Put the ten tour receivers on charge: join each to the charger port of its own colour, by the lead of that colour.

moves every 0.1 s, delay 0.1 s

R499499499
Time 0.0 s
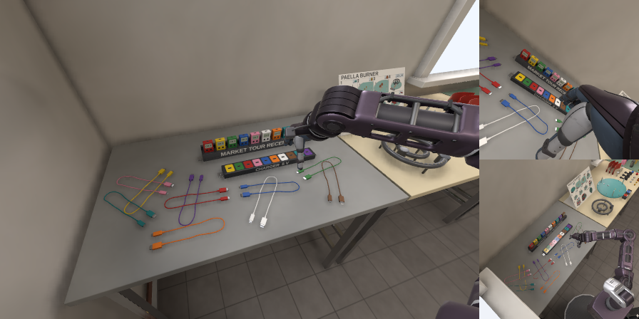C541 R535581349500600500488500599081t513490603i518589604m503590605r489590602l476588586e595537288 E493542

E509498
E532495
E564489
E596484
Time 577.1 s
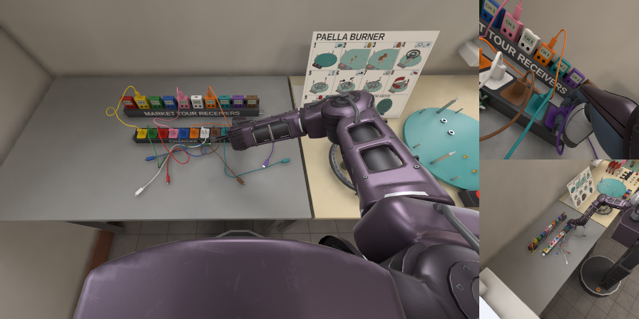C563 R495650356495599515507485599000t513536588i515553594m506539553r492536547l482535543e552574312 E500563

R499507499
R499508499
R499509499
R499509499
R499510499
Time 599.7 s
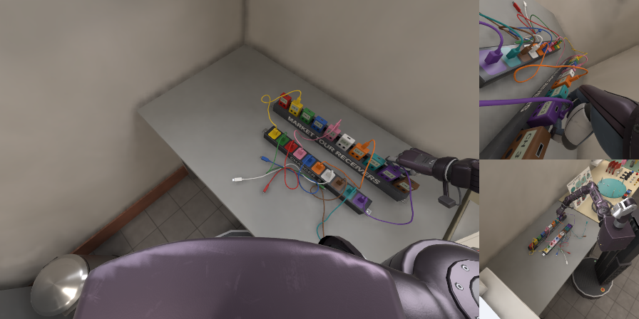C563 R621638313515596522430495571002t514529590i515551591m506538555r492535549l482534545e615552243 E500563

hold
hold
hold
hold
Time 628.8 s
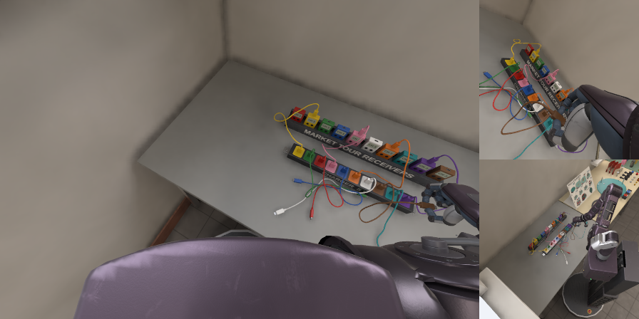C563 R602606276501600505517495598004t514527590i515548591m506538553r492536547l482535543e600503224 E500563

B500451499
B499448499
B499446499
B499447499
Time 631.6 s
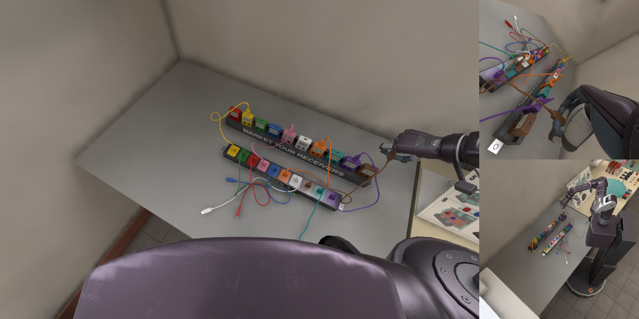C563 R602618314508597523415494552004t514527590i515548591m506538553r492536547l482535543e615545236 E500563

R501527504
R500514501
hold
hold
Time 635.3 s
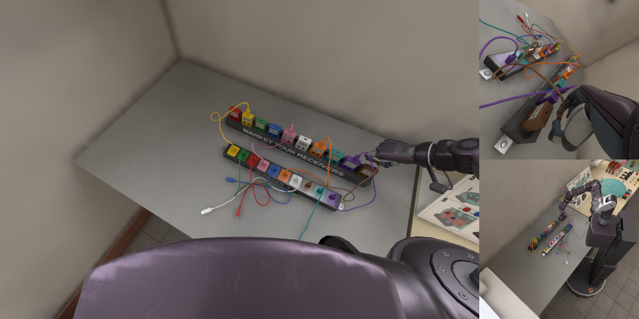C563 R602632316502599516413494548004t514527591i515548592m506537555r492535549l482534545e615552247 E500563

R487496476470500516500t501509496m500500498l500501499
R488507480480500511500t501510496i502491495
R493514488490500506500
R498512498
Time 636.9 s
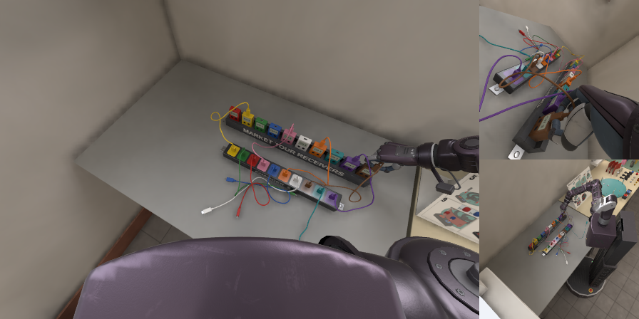C563 R600631312499600509413495548003t515527591i516548592m506538553r492536547l481535543e615551245 E500563

R499491499497500502500
R499493500
hold
hold
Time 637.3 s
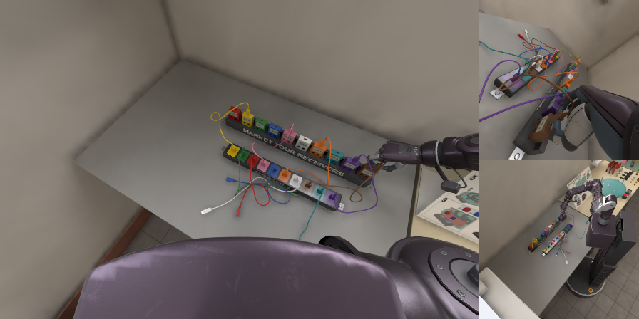C563 R599628311497600506413494549003t514527591i516548592m506538553r492536547l481535543e615550244 E500563

hold
hold
R501495504498500501500
R503491508496500502500t502515492i502486491m500500501
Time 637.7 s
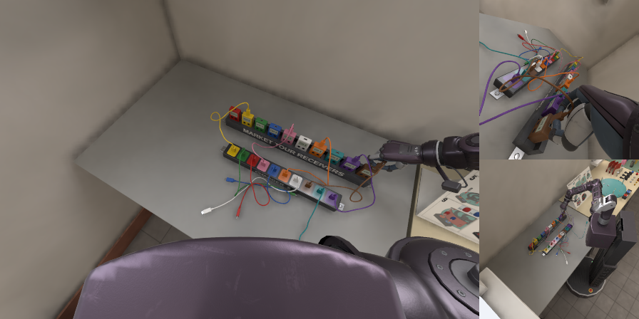C563 R599628311497600506413494549003t514527591i516548592m506538553r492536547l481535543e615550244 E500563

R502492507t503520488i503481487
Rt503521487i503481486
hold
Rm500500499
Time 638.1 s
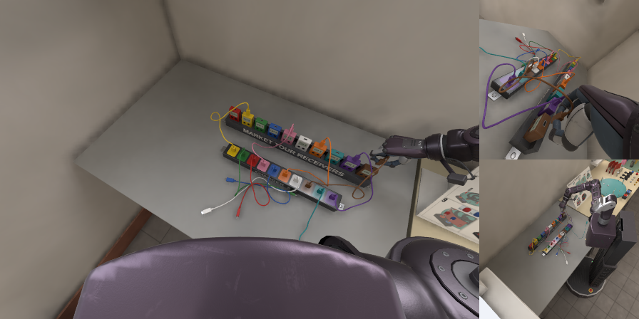C563 R600626313495600502413494549003t514527591i516548592m506538553r492536547l481535543e615551246 E500563

Ri504480485
hold
hold
R499505499498504503500
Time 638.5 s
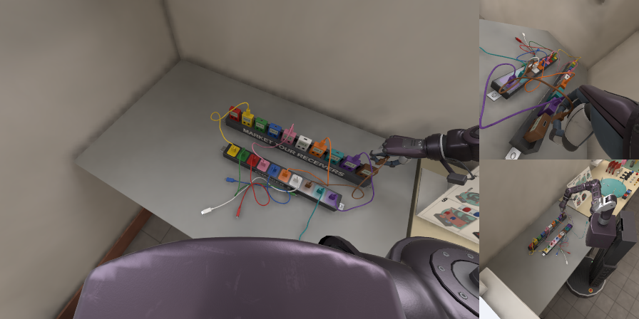C563 R600626313495600502413494549003t513527591i516548592m506538553r492536547l481535543e615551246 E500563

R498509498496507505500
R499510498497506504500
R499507499
R499504500
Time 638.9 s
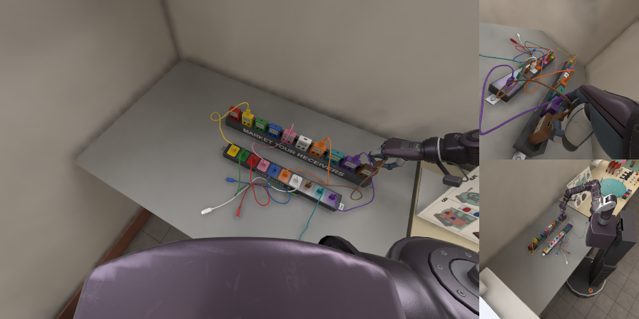C563 R600629312490600500416492554003t513527591i515548592m506537553r492536547l481535543e615552247 E500563

R498503500
R499502500
R499502500
R499501501499498500500
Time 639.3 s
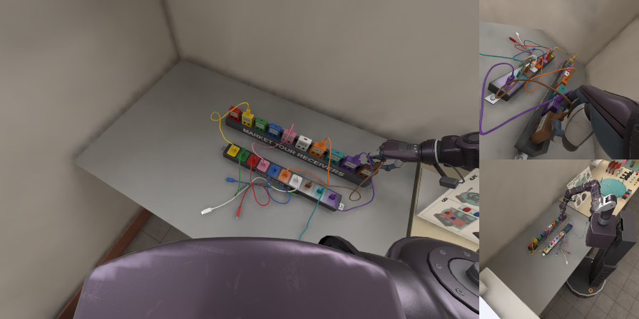C563 R600630312490600500417492555003t513527591i515548593m506537553r492536547l481535543e615553248 E500563

R499501501499497500500
R498500501500499500500
R497500500500502500500
R498500498500504500500
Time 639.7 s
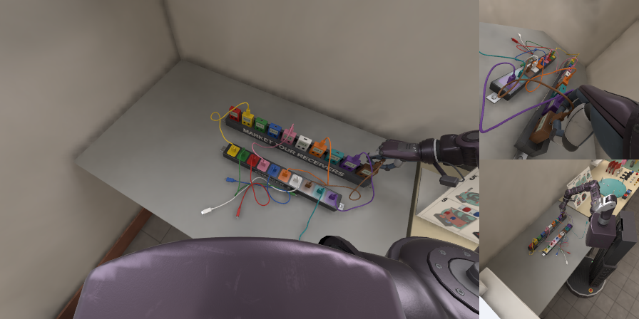C563 R600631313490599499416492553003t513527591i515548593m506537553r492536547l481535543e615553249 E500563

R499501496500504500500
R500501498500501500500
R501501500500498500500
R501501502500496500500
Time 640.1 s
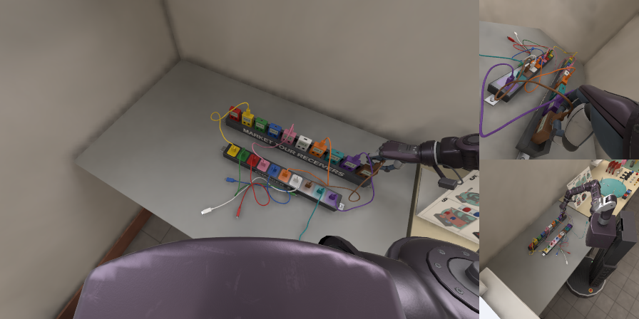C563 R600631312490599499418492557003t513527591i515548592m506537553r492536547l481535543e615553248 E500563

R500501502500496500500
R499501501500498500500
R499502500500502499500
hold
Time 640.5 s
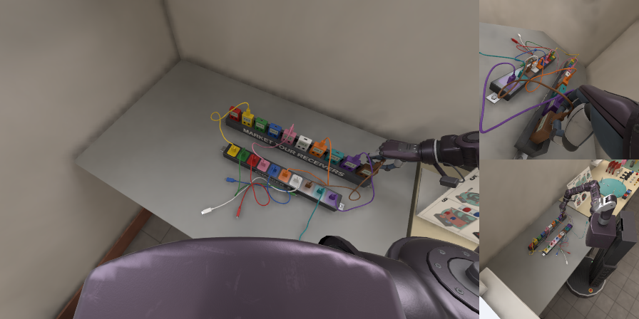C563 R600631312489599499416492553003t513527591i515548592m506537553r492536547l481535543e615553249 E500563

R499503499
hold
R499504500
hold
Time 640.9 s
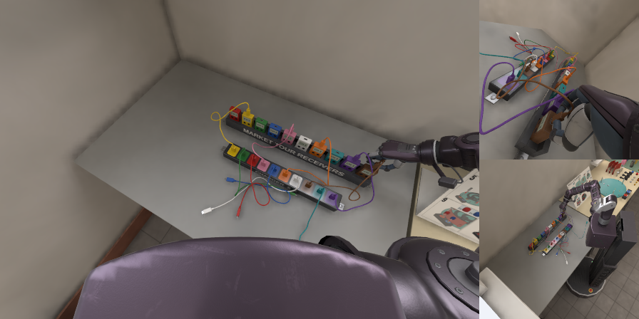C563 R600631313490600499417492555003t513527591i515548592m506537553r492536547l481535543e615553249 E500563

hold
R499503499
hold
hold
R499504499t505526482i506476480
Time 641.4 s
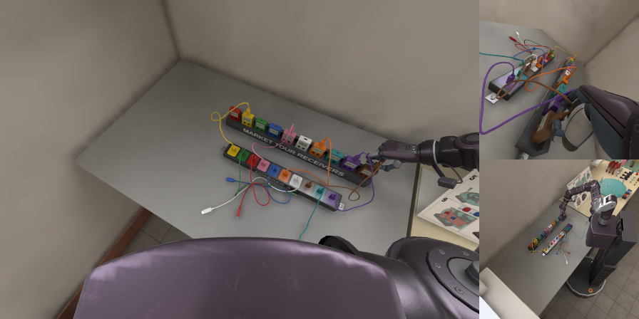C563 R600631313490600499417492555003t513527591i515548592m506538553r492536547l481535543e615553249 E500563

R498505498t505527480i506475478
R499505499500502500500
R500506500500503500500t506527480
R500507499500501500500
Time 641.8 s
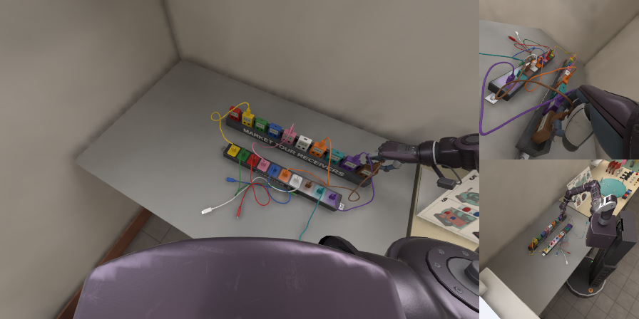C563 R600631313490600500418492556002t513528591i515549593m506538553r492536547l481535543e615553248 E500563

R499507498499497500500
R499505499499495500500
R499504501500496500500
R498504500500499500500
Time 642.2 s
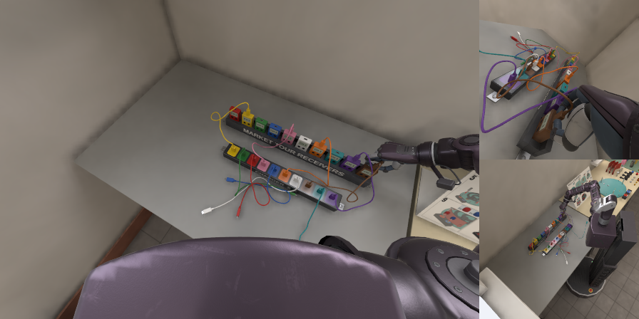C563 R600633312490599499416492554002t513529590i515549593m506538553r492536547l481535543e615554249 E500563

R498505499500502500500
R498505499499503500500
R499506500499503500500
R500506500499501500500
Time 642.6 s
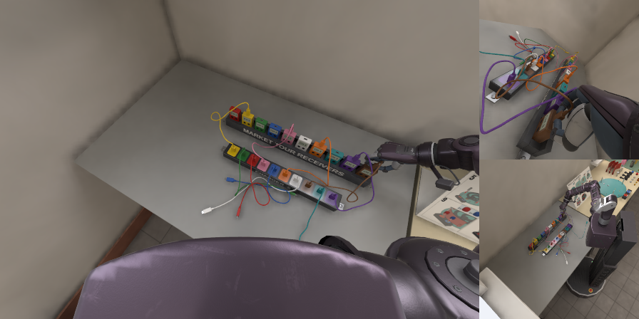C563 R600633312490599500417492556002t513529590i516549593m506538553r492536547l481535543e615554249 E500563

R499506500500498500500
hold
hold
hold
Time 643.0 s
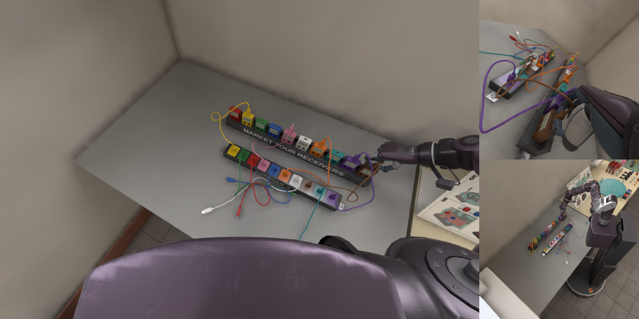C563 R600633313489599500417491555002t513529590i516550593m506538553r492536547l481535543e615554249 E500563

R499504499t505524484i506475480
R499502500t505522486i505476483
R499501500t505521487i505477484
R499499500t504520488i504478485
R499498500t504520488i504479485
R499498500t504519488i504480485
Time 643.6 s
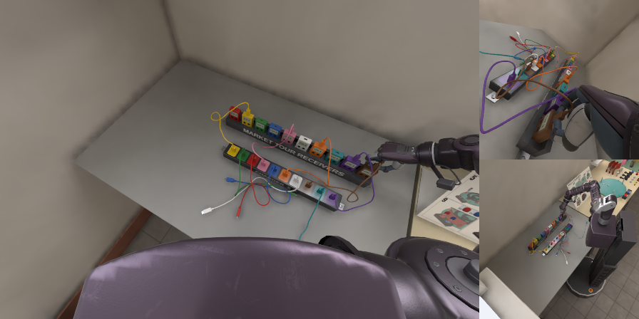C563 R600632312490599499417492555002t513528591i515549593m506538553r492536547l481535543e615554249 E500563

R499498500i504481486
hold
Rt504519489
hold
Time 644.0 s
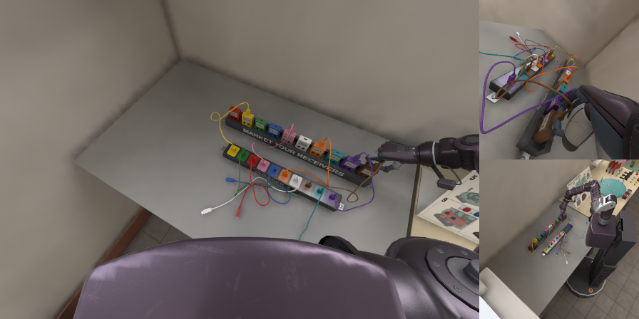C563 R600632312490599499417492555003t513528591i515548593m506538553r492536547l481535543e615553248 E500563

hold
R499501500t502510495i502490494
R499502500t500501500i500499500
R499502500t500498500i500502500
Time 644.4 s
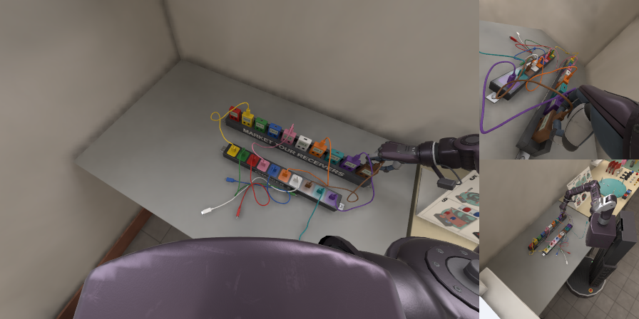C563 R600632312490599499417492555003t513527591i515548593m506538553r492536547l481535543e615554249 E500563

Rt500496500i500505500
Rt500490500i499511499m500499502r500500501l500500501
Ri499510498m500500505r500499504l501498504
Rt500497500i499505499m500500506r500499503l500499503
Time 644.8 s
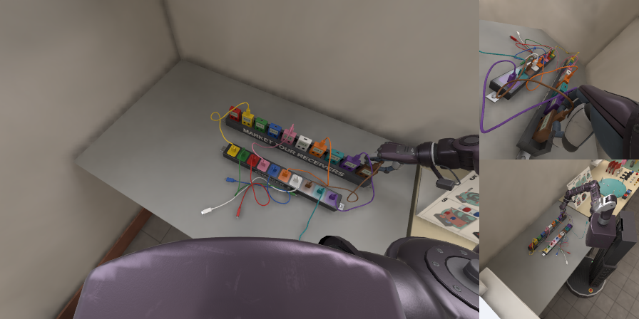C563 R600633312490599499417492555010t513523591i515554593m506537553r492536547l481535543e614554249 E500563

Rm500500505r500498505l501498504
R499499500t501502500i500499500m500500505r500499504l500499503
R499498500r500499504l501499503
R499496500r500500502
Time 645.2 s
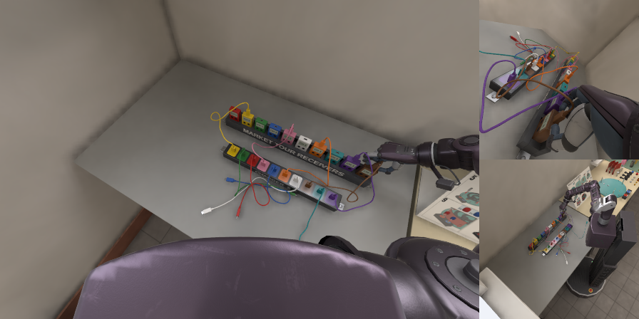C563 R600633312490599499417492555015t513520591i514559592m506537560r492534553l482533548e615554249 E500563

R499495500l500500501
R499495500r500500501l500500501
R499493500
R500485501
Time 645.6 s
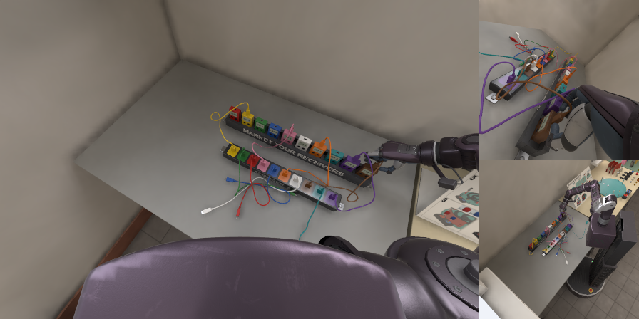C563 R600631312490599499417492555015t514520591i514559592m506537562r492534555l482533550e615553248 E500563

R500474501
R499464498501500498500
R496458492502500497500
R490461482502500496500e501482468
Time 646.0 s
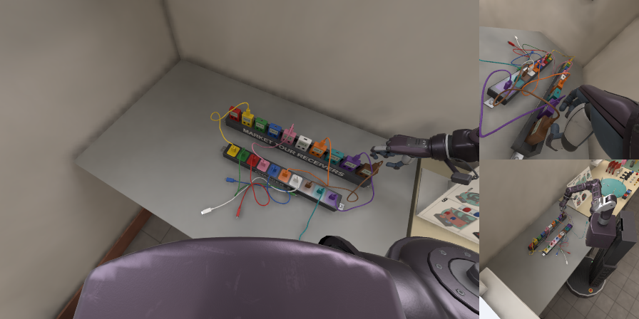C563 R600622312491600500417492555015t514520591i514559592m506537562r492534556l482533550e615550244 E500563

R485468476502500496500e499485464
R488481481e498490474
hold
hold
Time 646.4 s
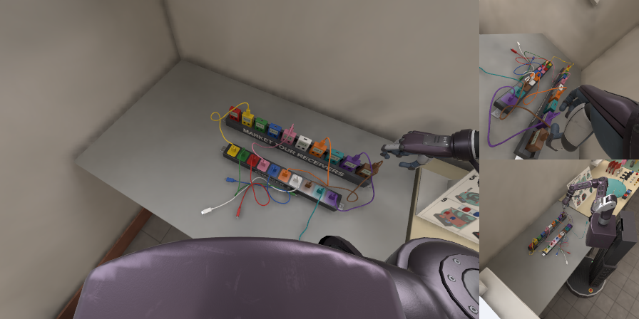C563 R597610305496600503416495555015t514520591i514559592m506537562r492534556l482533550e615544232 E500563

hold
hold
hold
R500508484500511500500t500501499i500499499
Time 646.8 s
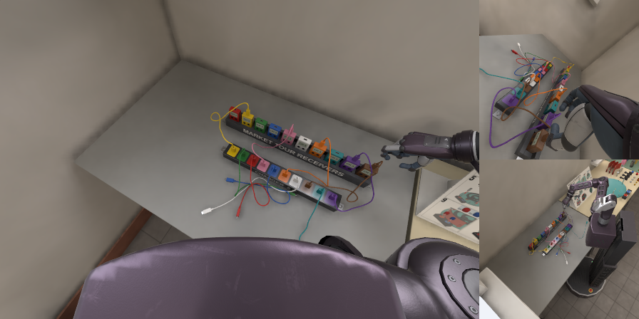C563 R596610305495600502416495555015t514520591i514559592m506537562r492534556l482533550e615544232 E500563

R501516469500523499500i500499500
R501521458500534499500
R501522456499540499500
R501523456499543500500
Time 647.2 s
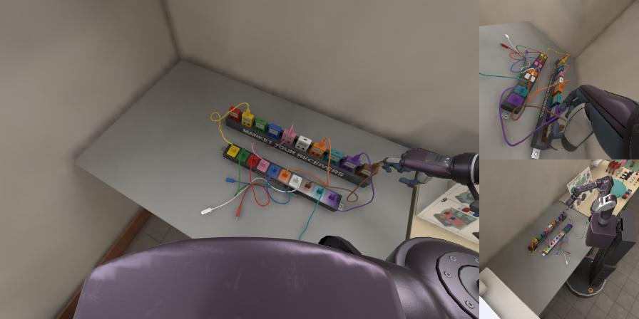C563 R597615295497600503434496575013t514521590i514558592m506537562r492534556l482533550e612538221 E500563

R501523457499543500500
R502525454499541499500
R503528449499536499500e495496490
R504530443500523499500e491515468
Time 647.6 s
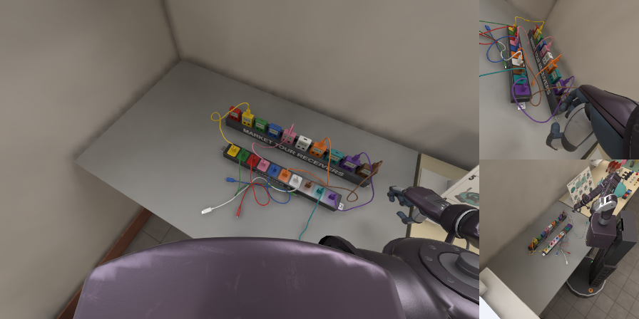C563 R598625277499600503486497599013t514521590i514558592m506537562r492534556l482533550e609527216 E500563

R503532441e483528448
R501535445e476535442
R499536454e475538451
R499529472e477534463
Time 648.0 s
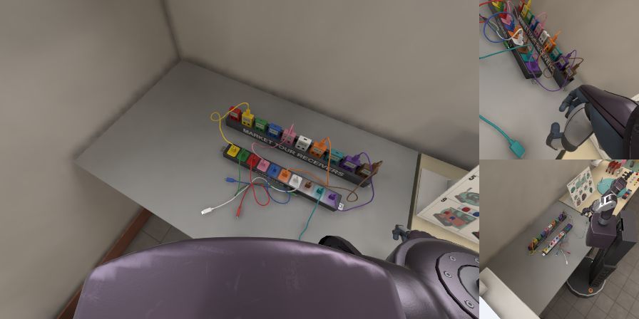C563 R600639253500600504506496600013t514521590i514558592m506537562r492534556l482533550e600539195 E500563

R503521486497501498500
R501514496498500499500
R496507499500499501500e469533473
Re479521482
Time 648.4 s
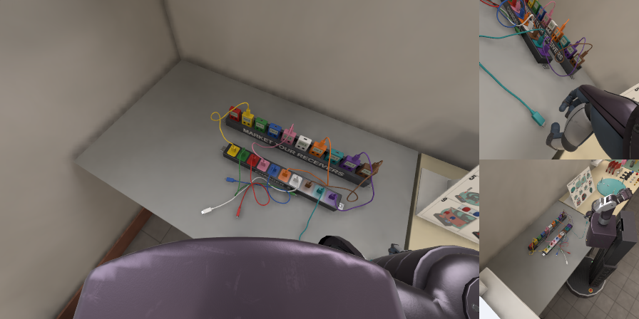C563 R600647247501600502507498600013t514521590i514558592m506537562r492534556l482533550e593548186 E500563

Re489510491
Re501500501
hold
hold
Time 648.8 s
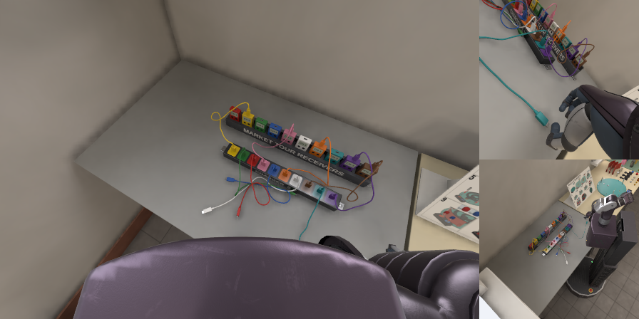C563 R600647246500600503506497600013t514521590i514558592m506537562r492534556l482533550e588553182 E500563

hold
hold
R499499502e501499500
Re501500500
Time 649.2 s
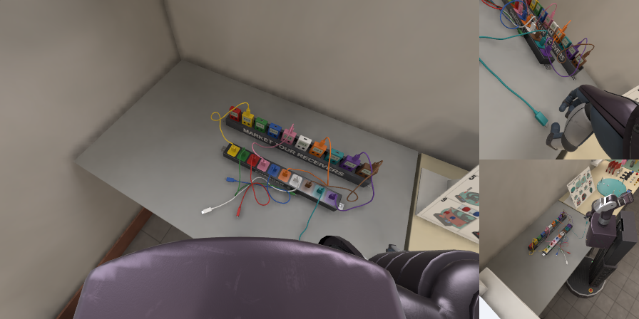C563 R600647246500600503506497600013t514521590i514558592m506537562r492534556l482533550e588553182 E500563

R499499502e500501499
Re499502498
Re496503497
Re495504496
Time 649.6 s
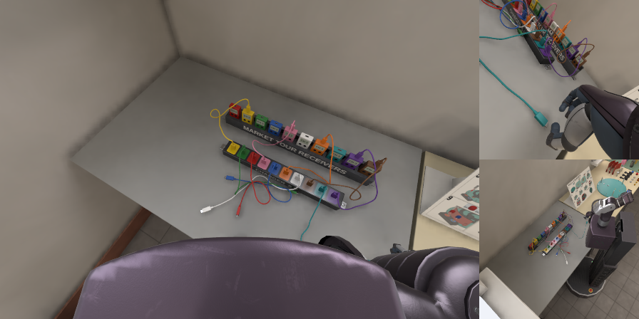C563 R600642247500600503506497600013t514521590i514558592m506537562r492534556l482533550e588548182 E500563

Re493507495
Re493507495
R499500501e494506496
R499501501e495506497
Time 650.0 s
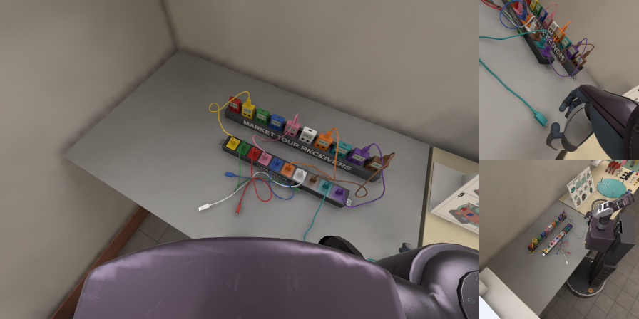C563 R600634247500600503506497600013t514521590i514558592m506537562r492534556l482533550e586542180 E500563

Re496505497
hold
hold
hold
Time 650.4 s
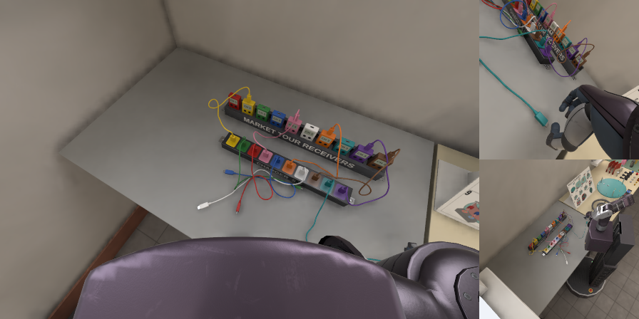C563 R600631247500600503506497600013t514521590i514558592m506537562r492534556l482533550e585539180 E500563

hold
R492508503500502500500
R486515503500504500500e544476547
R487517502499504500500e542484548
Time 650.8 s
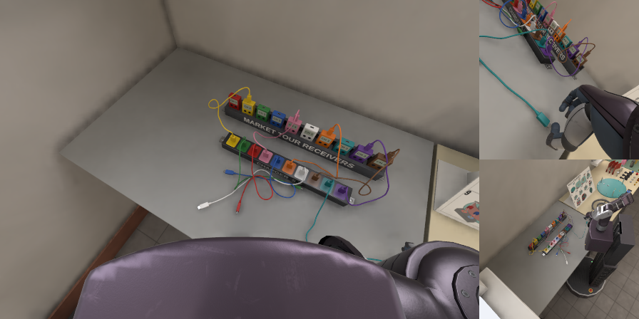C563 R598633247500600503508497600013t514521590i514558592m506537562r492534556l482533550e588538182 E500563

R493515501e522500526
R498512500e507508506
R498509500
R499507501
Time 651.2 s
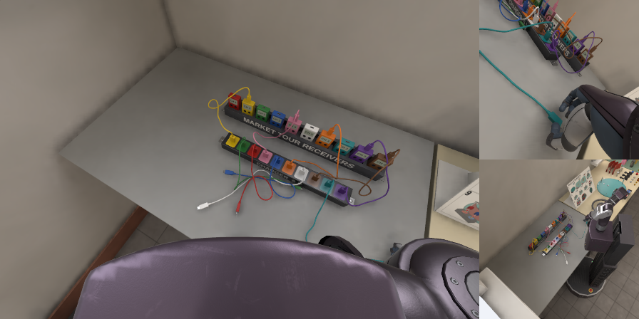C563 R596639247500600502510498599013t514521590i514558592m506537562r492534556l482533550e599535194 E500563

R499504502
R499502501
hold
hold
